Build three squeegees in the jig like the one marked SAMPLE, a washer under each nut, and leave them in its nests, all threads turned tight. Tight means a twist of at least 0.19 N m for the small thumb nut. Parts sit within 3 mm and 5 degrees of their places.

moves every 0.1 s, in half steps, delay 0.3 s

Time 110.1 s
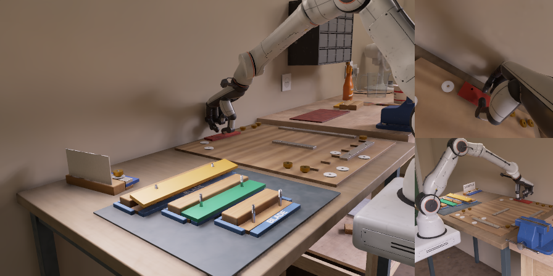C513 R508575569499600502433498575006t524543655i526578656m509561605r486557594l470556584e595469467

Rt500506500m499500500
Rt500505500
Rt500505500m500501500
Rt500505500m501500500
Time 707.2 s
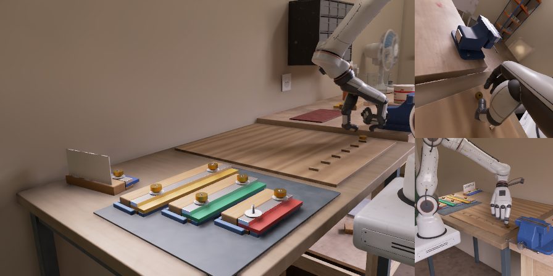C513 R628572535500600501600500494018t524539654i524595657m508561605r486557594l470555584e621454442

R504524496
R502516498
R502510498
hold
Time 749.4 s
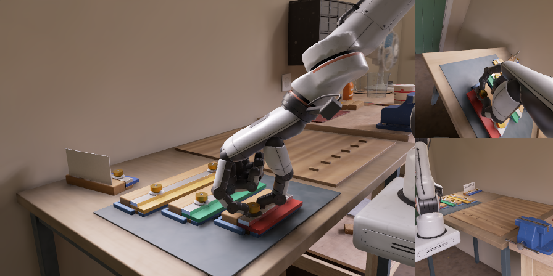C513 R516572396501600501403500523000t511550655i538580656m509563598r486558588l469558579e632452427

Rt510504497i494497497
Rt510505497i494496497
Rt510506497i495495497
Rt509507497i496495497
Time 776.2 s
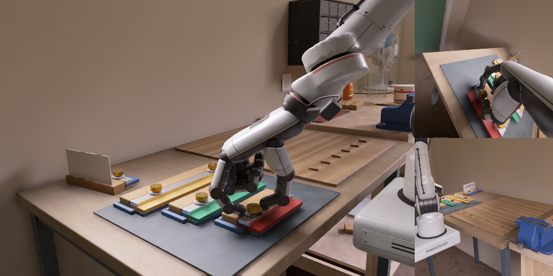C513 R516572396501600501403500523006t509546655i541584657m509563598r486558588l469558579e632452427

hold
Rt507504498i496496497
Rt507504498i495497497
Rt509504498i494497497
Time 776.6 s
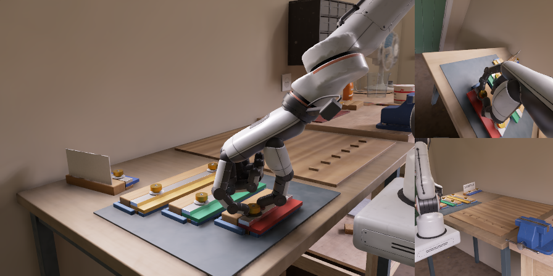C513 R516572396501600501403500523001t512550655i537580657m509563598r486558588l469558579e632452427

Rt510504497i494497497
Rt510505497i494496497
Rt510506497
Ri497495497
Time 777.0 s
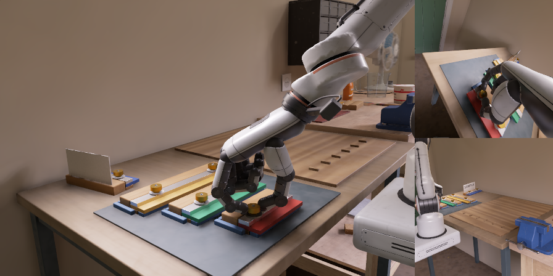C513 R516572396501600501403500523005t516546655i532583656m509563598r486558588l469558579e632452427

Rt505499500i498502500
Rt504497500i499504500
Rt503495500i500506501
Rt498497499i502504500
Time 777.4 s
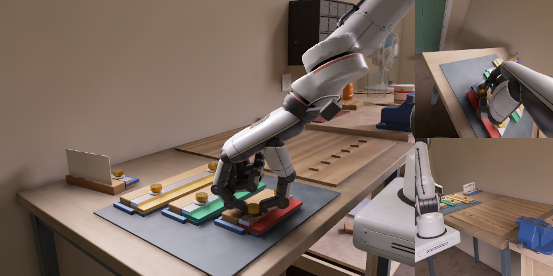C513 R516573396501600500403501523008t522544655i526585656m509563598r486558588l469558579e632452427

Rt492500500i508501500
Rt487503500i512497500
Rt487506500i513494500
Rt492506500i507494500
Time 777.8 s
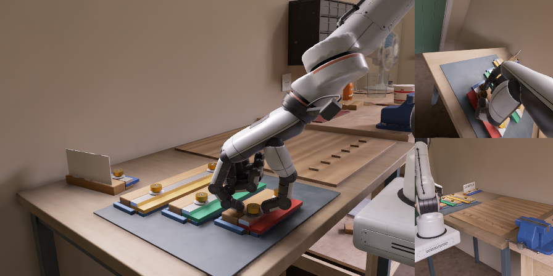C513 R516572396501600501403500523015t521540655i529590656m509563598r486558588l469558579e632452427

Rt499508500i500493499
Rt504509499i495492498
Rt506509498i495492497
Rt506505498
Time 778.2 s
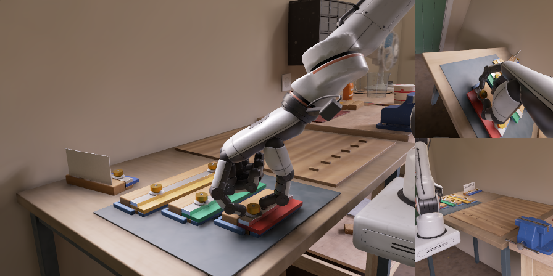C513 R516572396501600501403500523004t509548655i540583656m509563598r486558588l469558579e632452427

Rt507504498i497496498
Rt507504498i495496498
Rt508504498i494497498
Rt510504498i494497498
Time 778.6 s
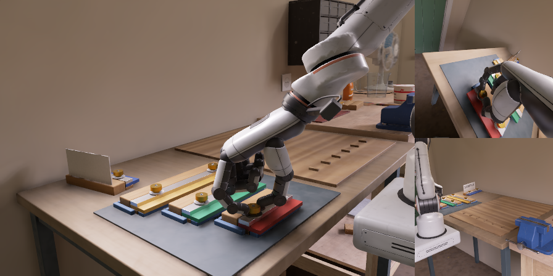C513 R516572396501600501403500523001t512550655i537580656m509563598r486558588l469558579e632452427

Rt511504497i495497497
Rt511505497i495496497
Rt510506497i496495497
hold
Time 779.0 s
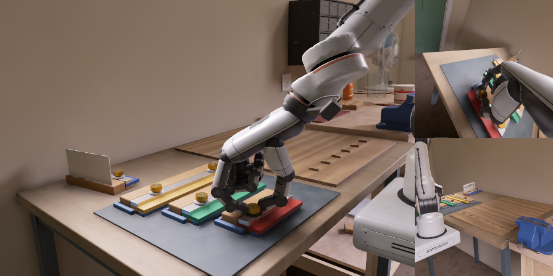C513 R516572396501600501403500522005t516547655i532583657m509563598r486558588l469558579e632452427

Rt504504498i499497498
Rt502499499i499502500
Rt502495500i499506500
Rt502495500
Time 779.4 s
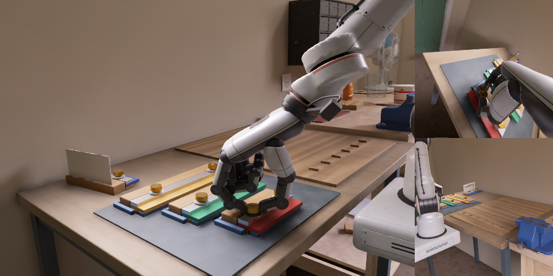C513 R516573396501600501403500522007t523545655i526584656m509563598r486558588l469558579e632452427

hold
hold
hold
hold
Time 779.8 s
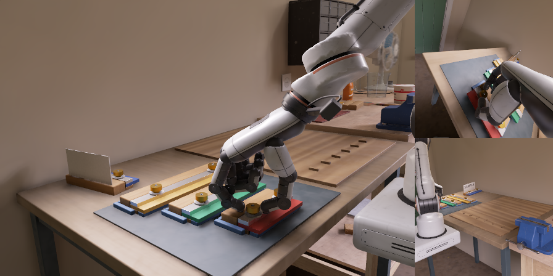C513 R516572396501600501403500523015t525540655i525590656m509563598r486558588l469558579e632452427

Rt500501500i500501500m500499503r500500502l500499502
Ri499502500m500499507r500498504l501498504
Rr500498504l501498504
Rt500501500i499500500r500500503l501499503
R504502496i500499500r500501502
R504502494
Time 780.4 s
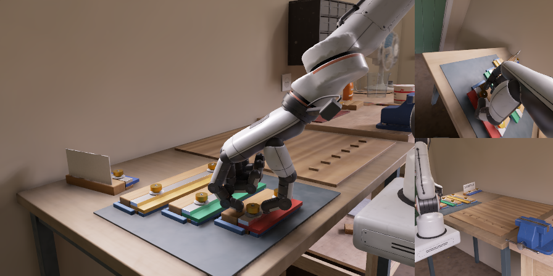C513 R516572396501600501403500523015t525541655i524592656m509562604r486556592l470556583e632452427

hold
hold
hold
Rt500505500i501495500
hold
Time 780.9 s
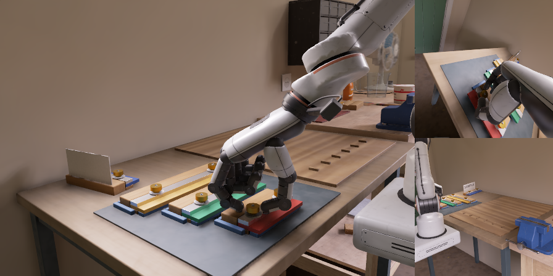C513 R516572396501600501403500523014t525541655i524592656m509562605r486557594l470556584e631452427

Ri500495500
Rt499498499i500495500
Ri500498500
Rt500501499i500498499r500500499
R504504498t501504499i501497498m500500496r500500496l500500497
Rt501506498i501495497l501500496
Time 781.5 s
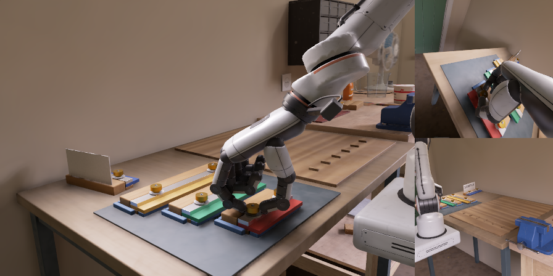C513 R516572396501600501403500523010t524543654i525586657m509562605r486557594l470556584e631452427

Rm500500495r500500496
Rt501506498i501495498m500500495r500500496l501501496
Rr499500496
Rt500506499m500500496r499501496l500501497
Rm500500496r500501496l500501497
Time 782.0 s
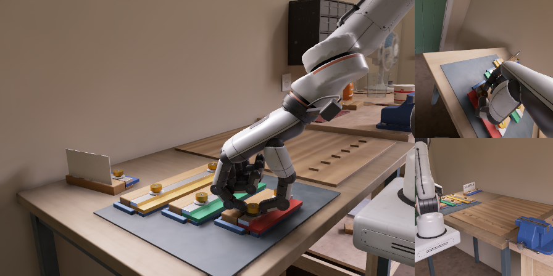C513 R516573396501600501403500523008t525545654i525585656m509562600r486557589l471556581e631452427

hold
Rm500500496r500501496l500501497
hold
Rm500501497r499501497l500501497
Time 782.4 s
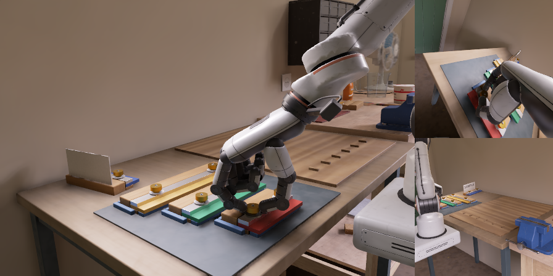C513 R516573396501600501403500523007t524545654i526585656m509562594r486558584l470558576e631452427

hold
Rm500502498r499502499
hold
hold
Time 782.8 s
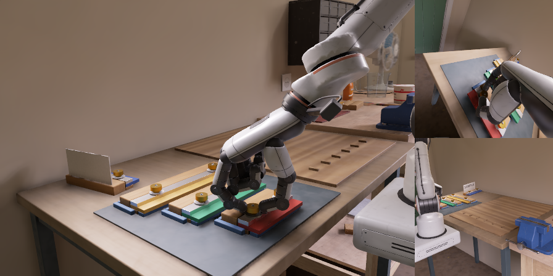C513 R516573396501600501403500523008t524545654i526585656m509563590r486559580l469559572e631452427

Rr500502499
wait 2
Rt501503499i501497499m500500502r500499502l500500501
Rt500496500i500504500m500500503r500498503l500499502
Rt498495500i501505500m500499504r500498504l501499503
Rt494497500i506503500m500499503r500499503l501499503
Rt489501500i511499500m500500503r500500503l501500503
Rt487505500i513495500m500500503
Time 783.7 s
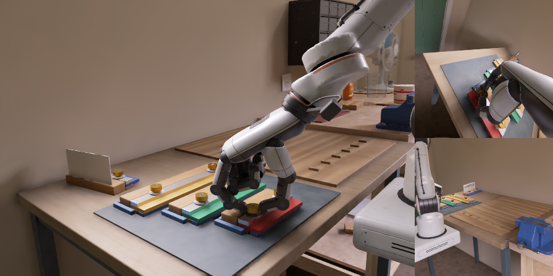C513 R516572396501600501403500523011t524543654i526587656m509564591r486559582l469558574e631452427

Rt490507500i509494500r500500502
Rt496507499i502493499m500500502l501500501
Rt503508499i497492498r500500502
Rt506509498i494491497m500500501l500499501
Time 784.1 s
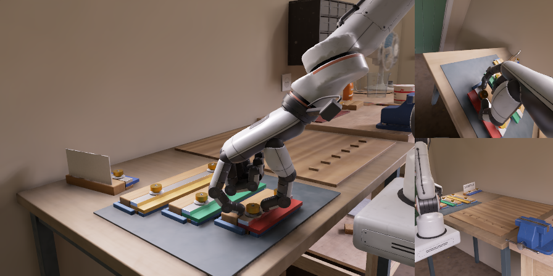C513 R516573396501600501403500523009t511544654i539586656m509563596r486559585l469558577e631452427

Rt507506499m500500501
Rt507505499i496496498l500500501
Rt508504498i496496497m500500501
Rt509504497i495497497
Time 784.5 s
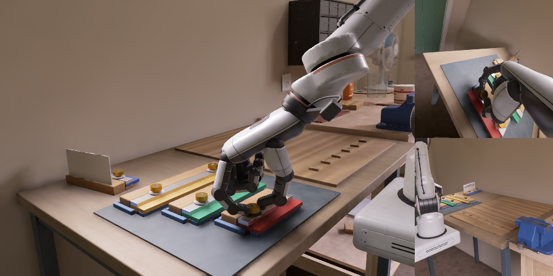C513 R516573396501600501403500523000t510550654i538579656m509563597r486559587l469557578e631452427

Rt511504497i494497497r500499501
Rt512505497i494497497
Rt512505497i494496497
Rt512506497i495495497m500500501
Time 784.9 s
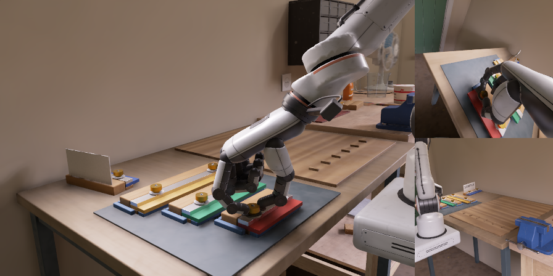C513 R516573396501600501403500522003t512548654i535581656m509563598r486559587l469558579e631452427

Rl501500501
Rt508506498i499495498
Rt507501499i500499499
Rt506496500i499504500
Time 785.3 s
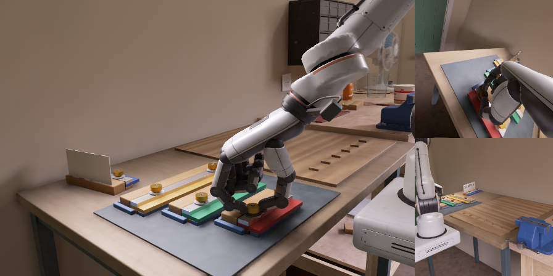C513 R516573396501600501402500522007t518546654i527584656m509563598r486558588l469558579e631452427

Rt505496500i499505500
Rt501497500
Rt499498500
Ri501501500
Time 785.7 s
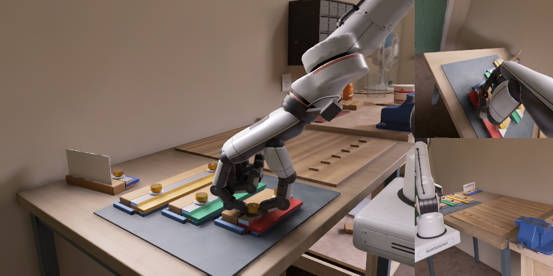C513 R516573396501600501403500522011t525543654i525587656m509563599r486558588l470558580e631452427

Rt498500500
Rt500501500i499500500m500500501r500500501l500500501
Ri499501500m500499505r500500503l500498504
Rt500501500i499502500m500499506r500498504l501498504
Rt500504500i500498500r500499504l501499503
Rt499505500i500496500
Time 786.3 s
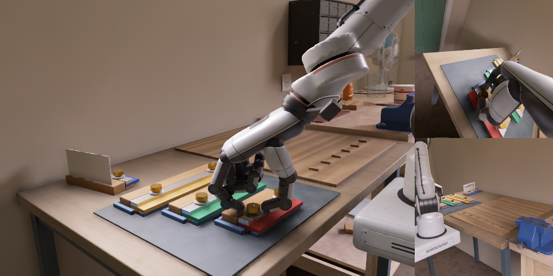C513 R516573396501600501403500523015t524541654i525590656m509563600r486558589l469557580e631452427

Rt500505500l500500501
Rt500499500i501496500
Ri500496501
Rt500499500i500501500
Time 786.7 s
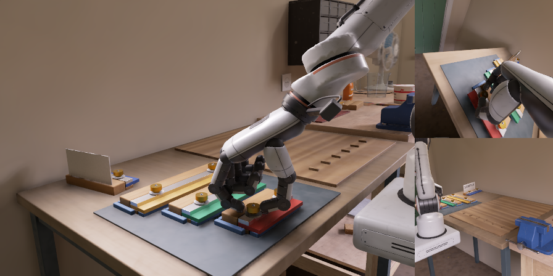C513 R516573396501600501403500523010t524544655i525588656m509562605r486557593l470556584e631452427

Rt501507497i501495497m500500498r500500498l500500498
Rt501512496i502491495m500499495r500500496l501500496
Rr500500496l501501496
Ri501491497m500500495r500500496l501501496
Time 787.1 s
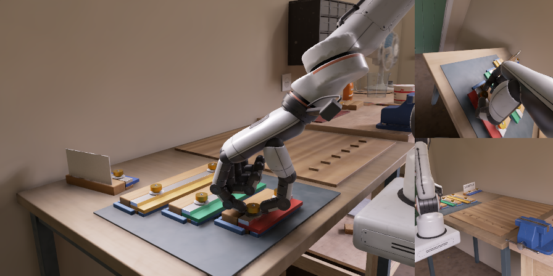C513 R516573396501600501403500523010t525543654i525586656m509562605r486557593l470556584e631452427

Rt500511496i501490496m500500495r500500496l501501496
Ri501491496r500500496
Rt501511496i502490496m500500496r500501496l500501497
Rt501515494i502487494m500500496r500501496l500501497
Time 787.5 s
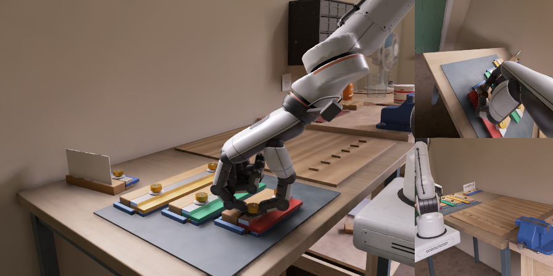C513 R516573395501600501403500523007t525545654i525584656m509562598r486557588l470557579e631452427

Rt502517493i503485493m500500496r499501496l500501497
Rt502519491i503483491m500501496r499501497l500501497
Rt502521490i504482490r499502498
Rt502522490i504481489m500502498r500502498l500501498
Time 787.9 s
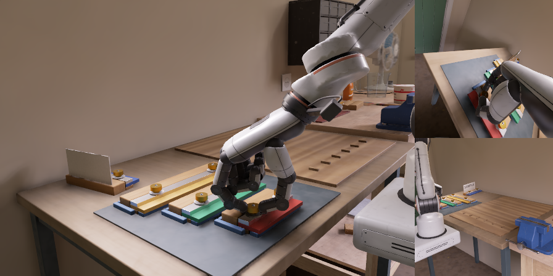C513 R516573395501600501403500523006t525546654i525584656m509562593r487558583l470558575e631452427

hold
R504502500500508500500r500502499
R504502500500518500500
R506502500500522500500
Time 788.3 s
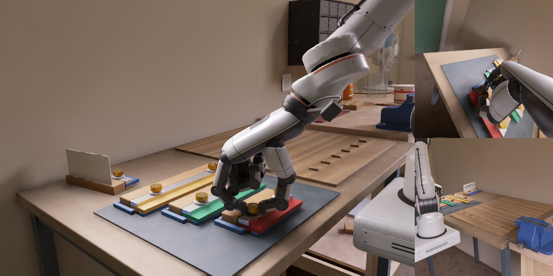C513 R516573395500600501403500523006t525546654i527583655m509564589r486560580l469559572e631452427

R506502500500524500500
R506504502500524500500
R506504502500524500500
R506502502500524500500
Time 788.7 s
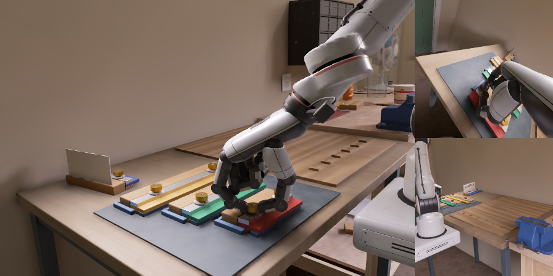C513 R516572395500600501407500536005t523547654i526583655m509564589r486561580l469559572e629452426

R508504502500526500500
R508504504500526498500
R508504504500524498500t507520491i503482491
R508504504500520500500
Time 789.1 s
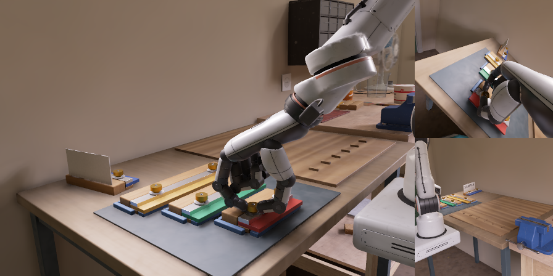C513 R516572395499600500415499552005t521547653i527583655m509564589r486561580l469559572e625452424

R508504504500514500500
R506502502500510500500
R506504502500508498500
R506504502500508498500t507520490i497483490
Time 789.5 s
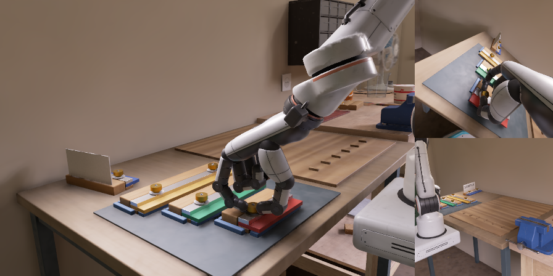C513 R516572395500600500422499563004t522548654i532581655m509564589r486561580l469559572e622452422

R506504502500510500500
R506502502500516500500
R510504504500522500500t509521490i501483491
R504502500500496500500
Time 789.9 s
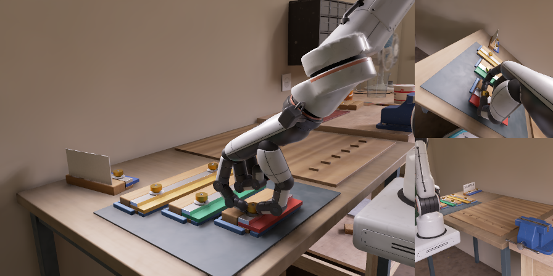C513 R516572395500600501426500567004t522548654i529582655m509564589r486561580l469559572e621452421

hold
Rt500515494i500486494
Rt496514495i500486494
hold
